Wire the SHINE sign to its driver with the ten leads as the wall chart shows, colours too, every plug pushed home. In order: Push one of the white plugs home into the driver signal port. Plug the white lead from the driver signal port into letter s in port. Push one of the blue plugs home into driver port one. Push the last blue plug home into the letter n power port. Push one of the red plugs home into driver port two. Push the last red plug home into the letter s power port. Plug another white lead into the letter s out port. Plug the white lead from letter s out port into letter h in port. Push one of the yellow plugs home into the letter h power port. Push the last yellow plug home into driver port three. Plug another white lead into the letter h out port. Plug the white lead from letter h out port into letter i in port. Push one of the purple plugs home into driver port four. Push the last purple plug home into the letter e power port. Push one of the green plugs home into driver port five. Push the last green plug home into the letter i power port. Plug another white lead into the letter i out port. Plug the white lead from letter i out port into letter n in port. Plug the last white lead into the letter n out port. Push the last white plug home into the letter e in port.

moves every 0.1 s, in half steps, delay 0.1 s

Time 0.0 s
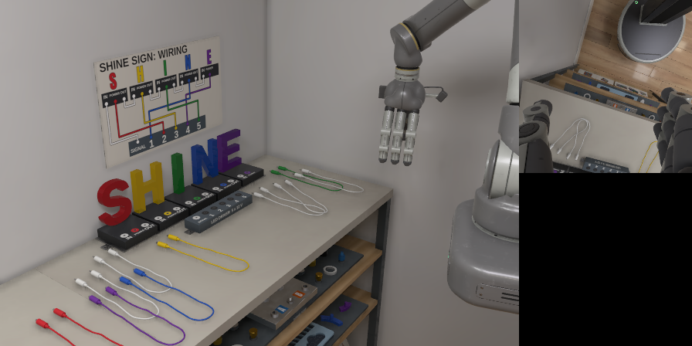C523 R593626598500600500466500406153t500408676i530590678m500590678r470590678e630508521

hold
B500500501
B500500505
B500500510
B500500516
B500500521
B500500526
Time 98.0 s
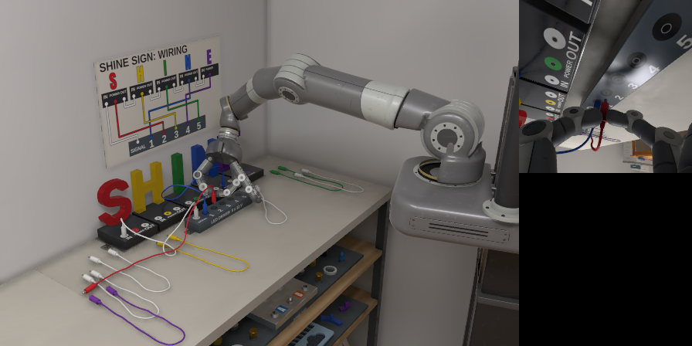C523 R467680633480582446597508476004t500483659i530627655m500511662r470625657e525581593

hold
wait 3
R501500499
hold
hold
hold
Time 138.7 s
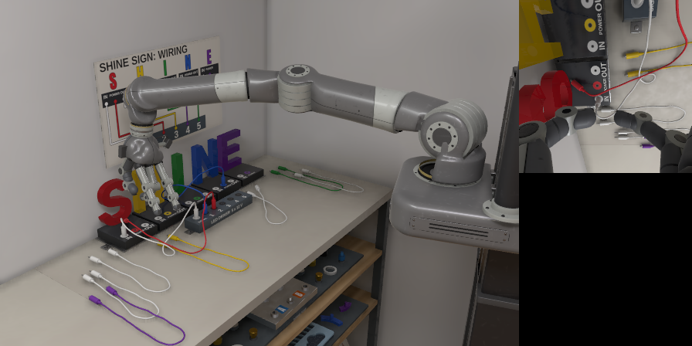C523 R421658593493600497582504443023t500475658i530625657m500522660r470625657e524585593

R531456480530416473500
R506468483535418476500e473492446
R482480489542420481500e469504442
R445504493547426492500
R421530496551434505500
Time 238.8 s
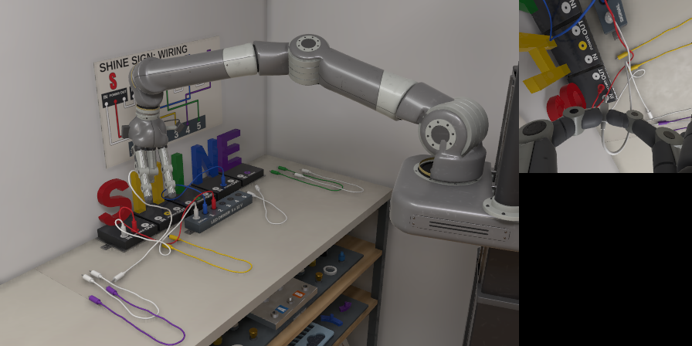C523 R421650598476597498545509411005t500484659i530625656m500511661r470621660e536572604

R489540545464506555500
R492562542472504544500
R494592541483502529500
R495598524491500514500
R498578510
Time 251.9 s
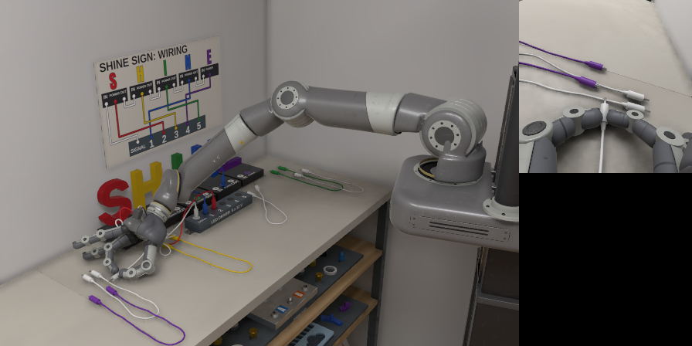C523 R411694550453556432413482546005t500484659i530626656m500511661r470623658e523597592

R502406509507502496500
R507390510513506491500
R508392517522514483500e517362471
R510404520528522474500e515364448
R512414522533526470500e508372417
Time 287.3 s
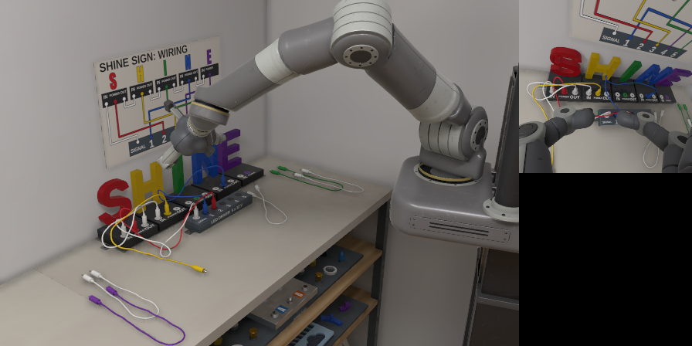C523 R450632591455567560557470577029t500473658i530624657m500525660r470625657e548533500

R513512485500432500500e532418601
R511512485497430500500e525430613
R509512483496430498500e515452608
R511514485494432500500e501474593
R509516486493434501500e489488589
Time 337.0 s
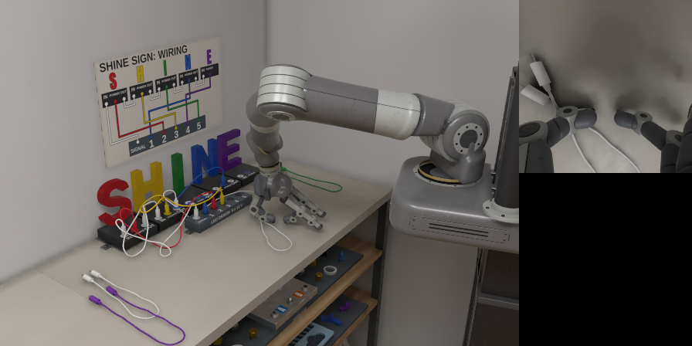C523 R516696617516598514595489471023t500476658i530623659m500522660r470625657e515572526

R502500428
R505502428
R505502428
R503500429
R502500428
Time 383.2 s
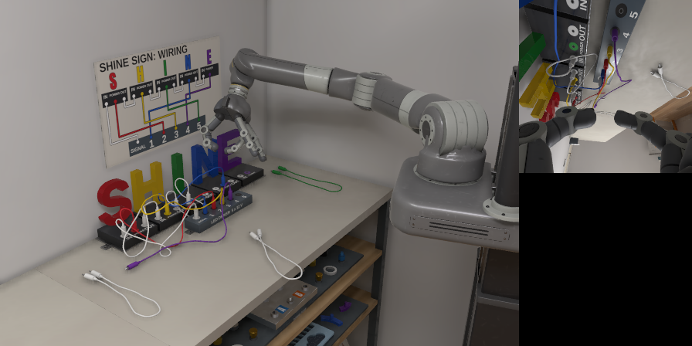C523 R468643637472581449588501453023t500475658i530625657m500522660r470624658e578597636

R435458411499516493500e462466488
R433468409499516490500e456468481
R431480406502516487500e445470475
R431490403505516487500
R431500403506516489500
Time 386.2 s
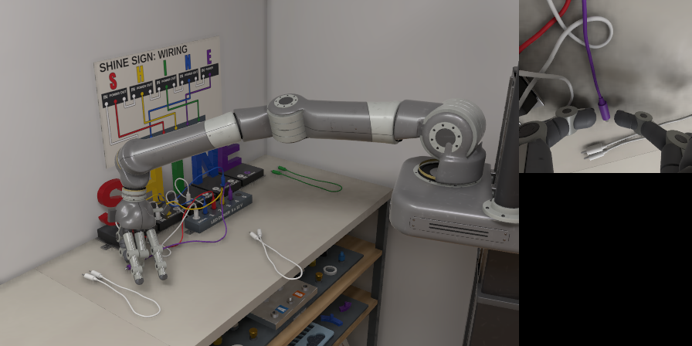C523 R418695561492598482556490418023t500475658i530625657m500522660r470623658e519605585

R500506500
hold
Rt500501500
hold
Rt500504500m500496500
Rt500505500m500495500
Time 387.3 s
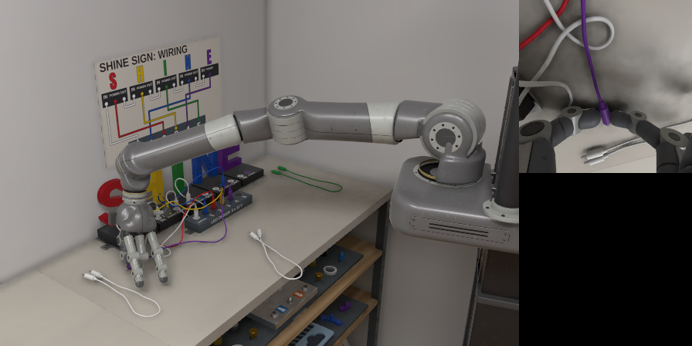C523 R418696561491598482556490418009t500482658i530625657m500514660r470623658e519605585

Rt500501499m500497498r500501499
Rt500506496i500496504m500490494r500498502
Rt500509494i500493506m500483490r500494505
Rt500509495i500493506r500492507
Rt500509495i500492506r500491507
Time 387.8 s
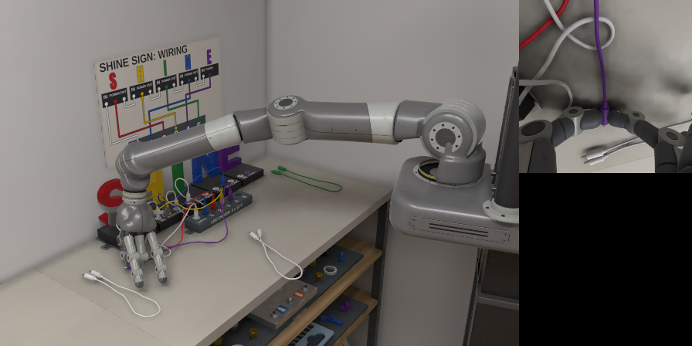C523 R418696561491598482556490418006t500483657i530619662m500512660r470617664e519605585

Rt500510494i500492506m500483490r500493505
Ri500492506r500495504
Ri500492505r500495504
R503498500i500492505r500495503
R510480499i500492505r500498501e508494520
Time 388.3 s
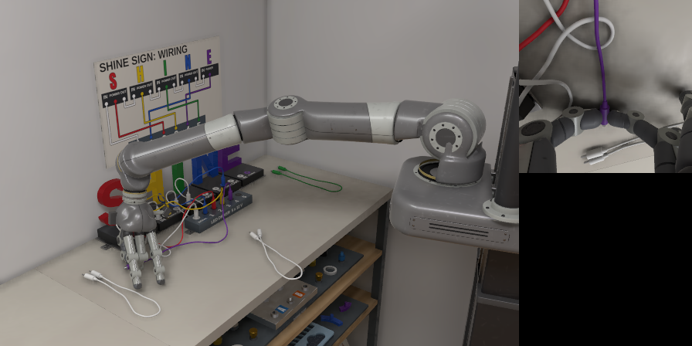C523 R418696561491598482556490418006t500484657i530608670m500512660r470608670e520605585

R521462500i500492505e519476539
R541458500500508500500i500492504r500504497
R558464501500516500500
R569474499499522499500
R582482498499528499500i500496501
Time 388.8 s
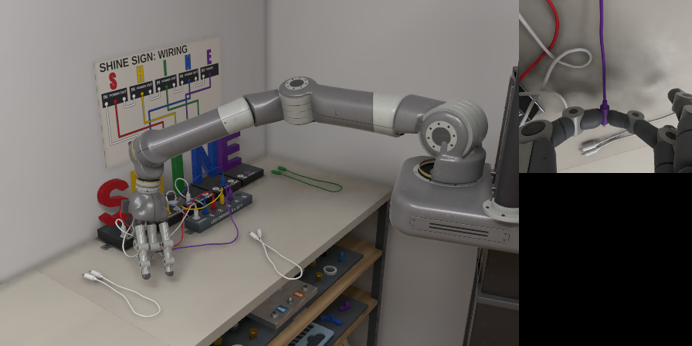C523 R431687561489598484547491412005t500484658i530597675m500512660r470602674e529593601

R594490496499532499500e559440562
R599500496499534499500e560444554
R601512498499534499500e556448544
R596526496497534497500e544458530
R587536497497532497500e536466521
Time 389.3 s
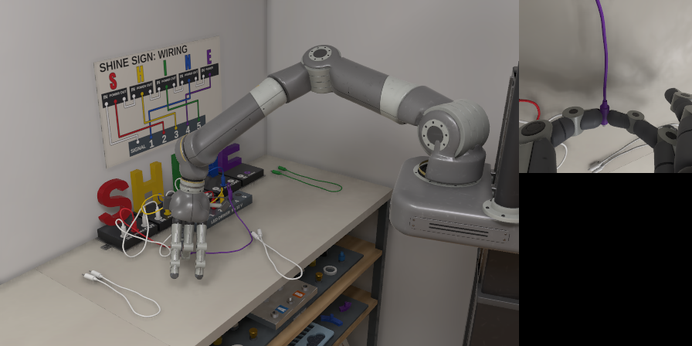C523 R457688560484598487516490402005t500484658i530594676m500512660r470602674e544577614

R558540498499520499500e519486512
R530534500e507506507
R510520499e499510501
Re497506500
R501504499501500499500
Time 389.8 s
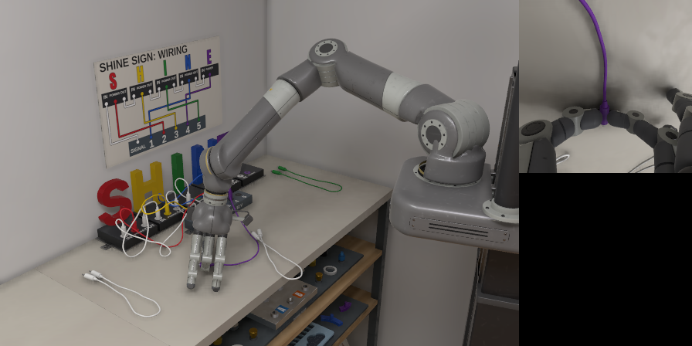C523 R465695560483598487507488401005t500484658i530596675m500512660r470602674e547577617

hold
hold
R500500500500500500500
hold
hold
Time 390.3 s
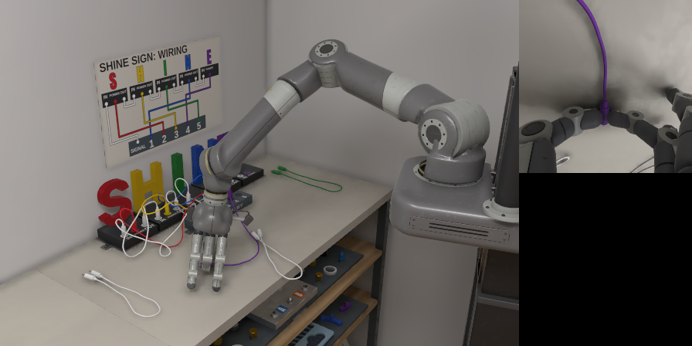C523 R466695560484598487506487401005t500484658i530596675m500512660r470602674e547577617

hold
Rt500509495i500499501m500486492r500506497
Rt500503498m500494497r500502499
R499502499504498502500t500499500i500499500m500501500r500499500
Rt500498500i500499500m500502500
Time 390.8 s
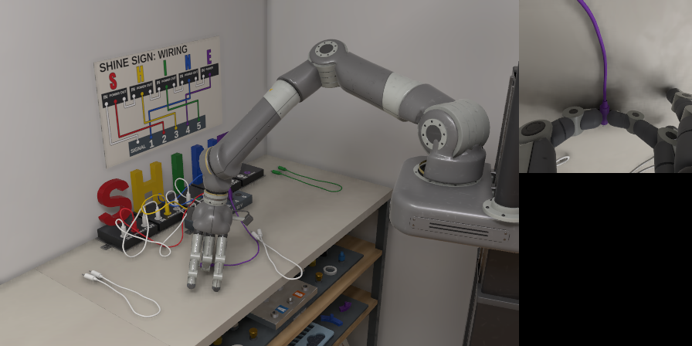C523 R466695560484598487507488401006t500483658i530596675m500512660r470604673e547577617

Rt500496500i500499500m500504500r500498501
Rt500495500m500505500
Rt500494500i500507497m500508500r500511493
Ri500516491r500515490
Ri500526483r500517488
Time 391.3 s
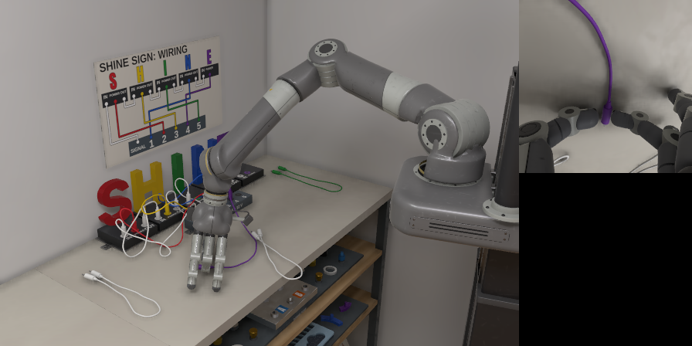C523 R466695560484598488507489401019t500477657i530603672m500520660r470610669e547577616

Ri500519487
Ri500510493r500507494
Ri500504497r500506495
Ri500503498
R500498500i500503498r500505496
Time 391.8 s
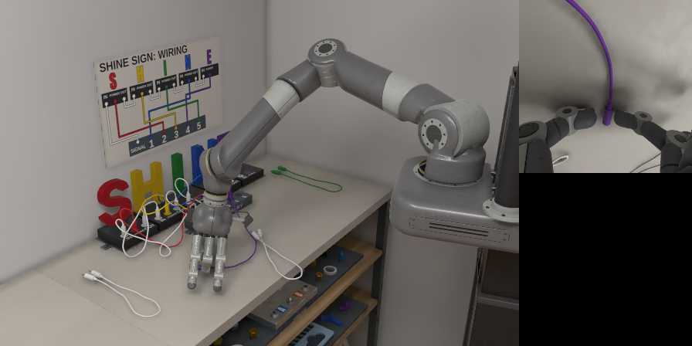C523 R466695560483598488507489401023t500476657i530623658m500522660r470622660e546576616

R500492500
R501470501499500499500
R503448503499498496500
R503446503498488483500e500490497
R503456503494474467500
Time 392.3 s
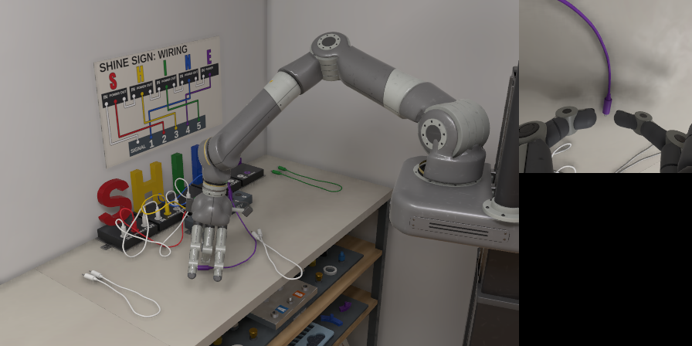C523 R466686560489599487510488401023t500476657i530625657m500522660r470625657e548572616

R501464501491468460500
R503466500492460459500
R506468497499444457500
R507476496506430459500
R506484495514422468500
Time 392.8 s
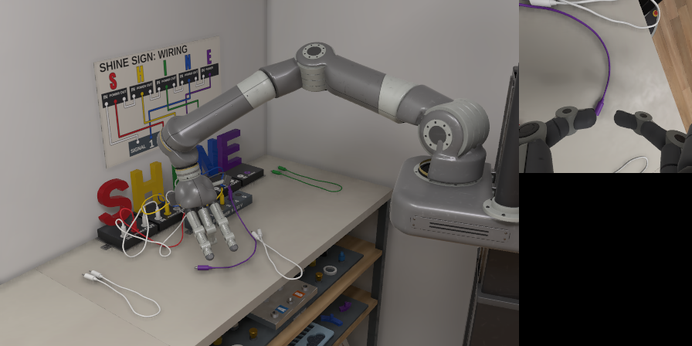C523 R468677561532594491547476415023t500476657i530625657m500522660r470625657e532578602

R509488495519416477500e441504418
R512488495525414486500e459496434
R512492495527414491500e477488454
R513494496528414498500
R514498495528414504500
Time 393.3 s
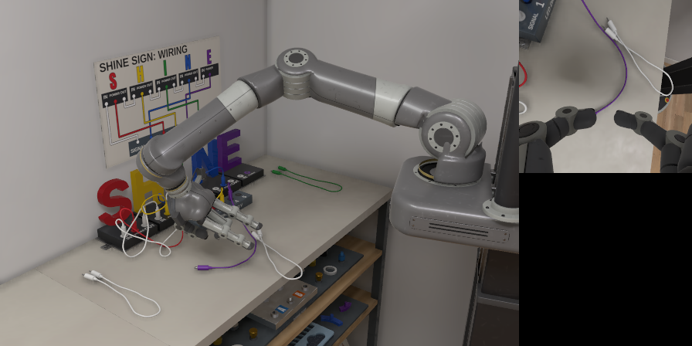C523 R471674561530587539593481470023t500476657i530624657m500522660r470625657e524576588

R516500496527414508500
R516500499525416512500e515486519
R515500502523416514500e522502539
R514502501521416514500e529512552
R513504499518420514500e535518560
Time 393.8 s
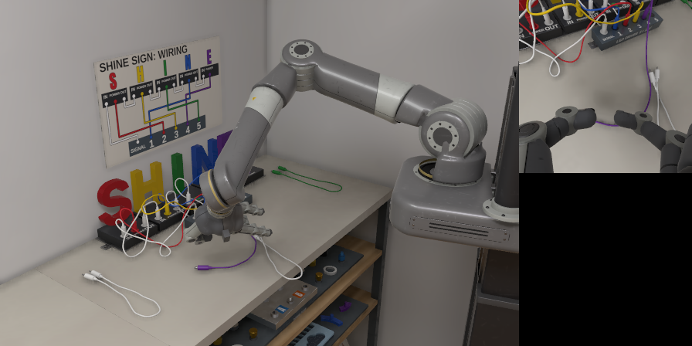C523 R474674561476575562588490546023t500476657i530624657m500522660r470625657e528573595

R513504502515426513500e546526571
R510504505512434513500e553530573
R507504505509440513500e562528576
R507506505509440510500e569516570
R507506505508442509500e576500566
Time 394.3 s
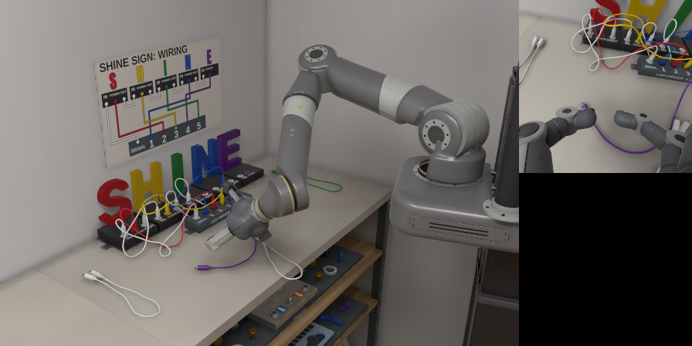C523 R475675561434563541545490589023t500476657i530624657m500522660r470625657e543580614

R505506509507444507500
R502506509507442507500
R502508509505442506500e586464544
R502508509504442504500e586464538
R502508509504444504500e577464528
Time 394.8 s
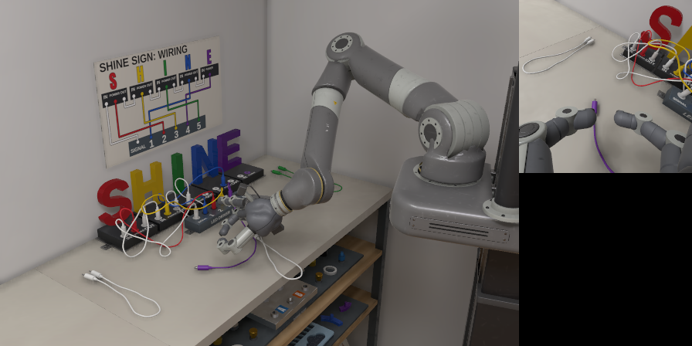C523 R476676561418557503493485599023t500476657i530624657m500522660r470625657e565572627

R501516510504456502500e554480518
R498524507503470500500e531500513
R497518506500484500500
R498508504
hold
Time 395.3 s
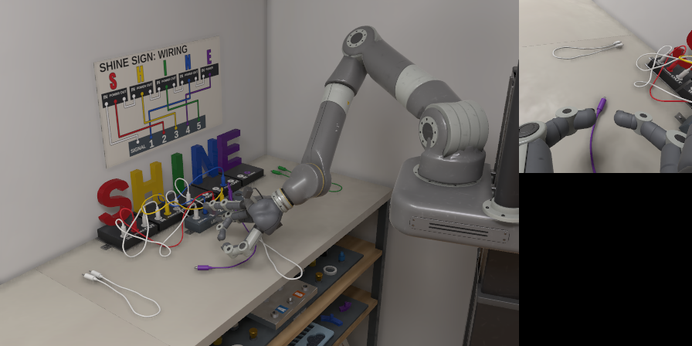C523 R476680561419556484469482593023t500476657i530624657m500522660r470625657e572571630

hold
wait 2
R499500501
hold
R499500501
hold
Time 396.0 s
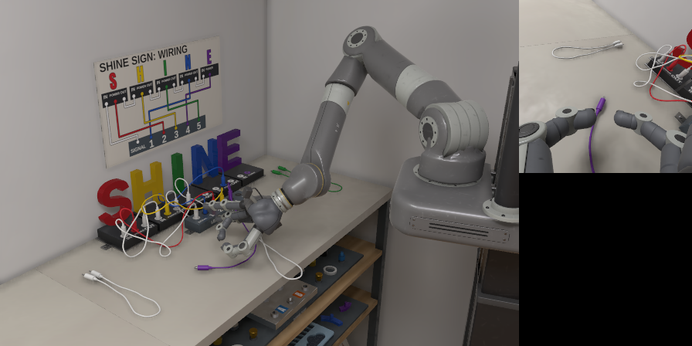C523 R476680562419556484470482594023t500476657i530624657m500522660r470625657e572571630

hold
R473522492500522500500
R450544484501542499500
R449554479503540497500
R465550486501530499500
R483540494501518501500
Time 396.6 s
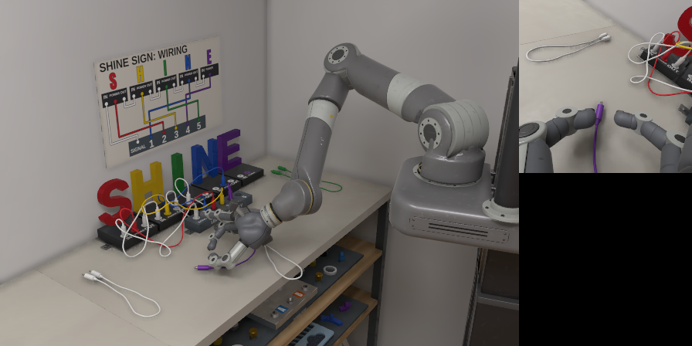C523 R467689559418557504493482598023t500476657i530624657m500522660r470625657e555588624

R492532497501510501500
R496522496
R499512499501502499500
hold
Rt500500501
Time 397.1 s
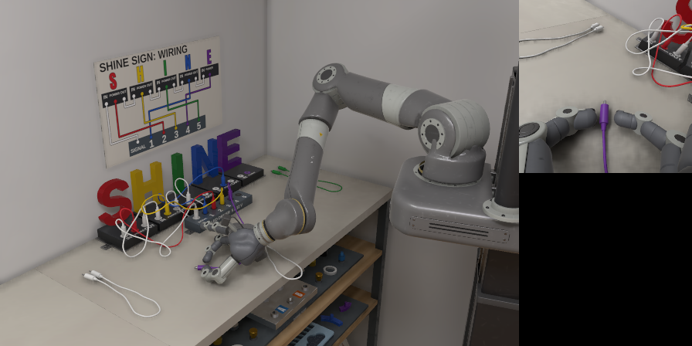C523 R465694559418556510500482598022t500476657i530624657m500522660r470625657e552594623

hold
hold
Rt500505500m500495500
hold
Rm500495500
Rt500504500m500495500
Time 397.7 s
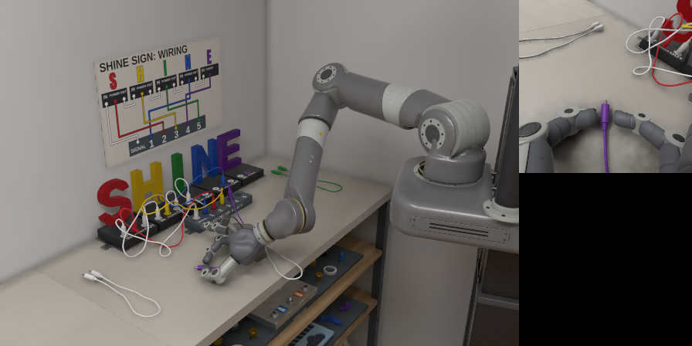C523 R465694558418557510500482598015t500479658i530624657m500518660r470625657e552594623

Rm500495500
Rt500503500m500495500
Rt500504500m500495500
Rt500504500m500495500
Rt500505500m500495500
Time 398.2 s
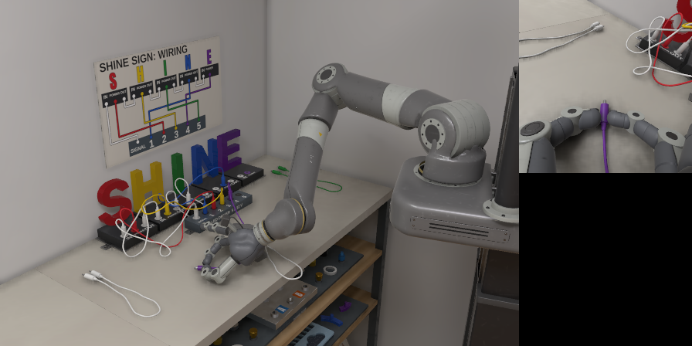C523 R465695558418557510500482598006t500483658i530624657m500512660r470625657e552594623

Rt500508495i500498502m500486491r500496503
Rt500516488i500494505m500473479r500493506
Rt500523482i500493506m500464468r500493506
R500504500500500500500i500492506r500492506
Rt500525482i500492506m500462467r500492506
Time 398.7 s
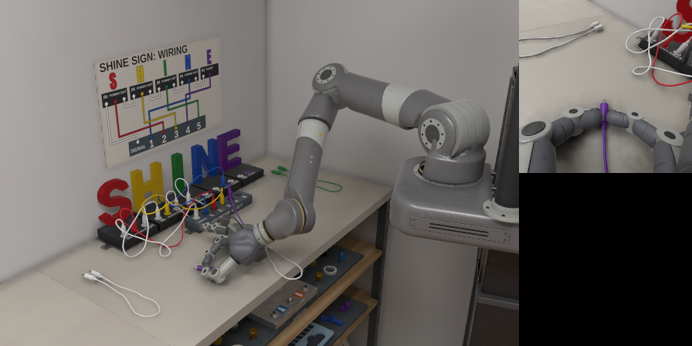C523 R465695559418557510500482598005t500483658i530619662m500511661r470619662e552594623

Ri500492506r500492506
Ri500492505r500492505
Ri500492505r500492505
Ri500516487r500514488
Rr500520483
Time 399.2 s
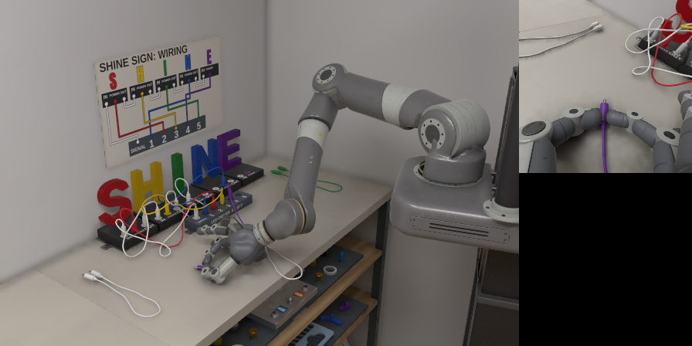C523 R465694559418557511500481598005t500483659i530607670m500511661r470611667e551594623

hold
hold
Rr500500501
Rr500497504
R500504500
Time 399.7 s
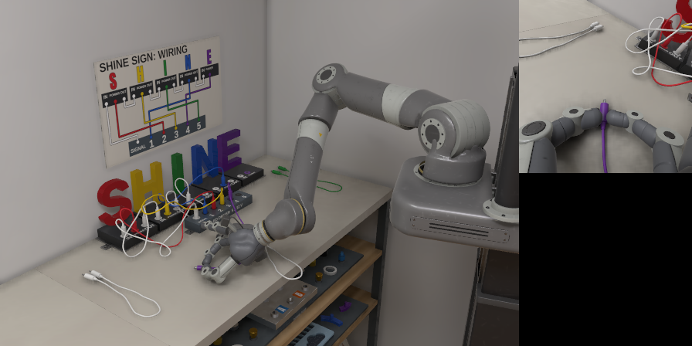C523 R465694559418557511500482598005t500484659i530626656m500511661r470630651e552594623

hold
hold
hold
R501476504
R504444513497500500500
R508414536480506493500e558400523
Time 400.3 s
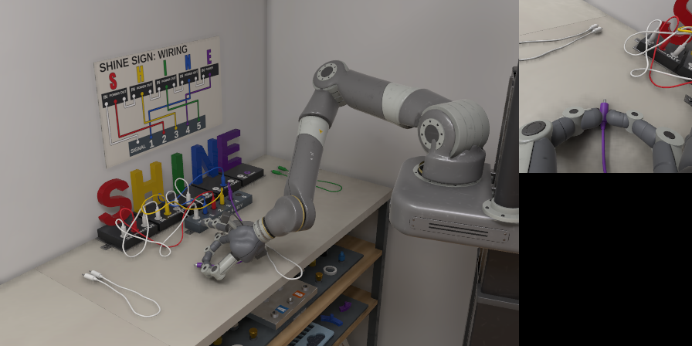C523 R465689560418557510500482598005t500483659i530626655m500511661r470626655e554588624

R513404559464512484500e596374529
R515420564458512481500e609388525
R514442560458508481500e594406509
R512452557458508481500e577404492
R510460556461506481500
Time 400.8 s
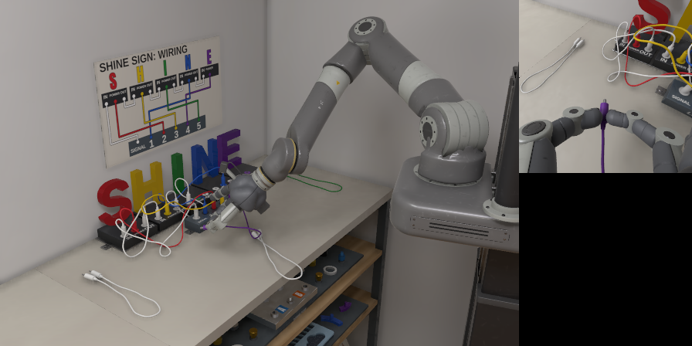C523 R469670576429571495511518598005t500483659i530626655m500511661r470626655e578559628

R510470550467504481500
R509476546470504482500
R506478546473504482500
R506476546474504483500
R506474548471504483500e458438427
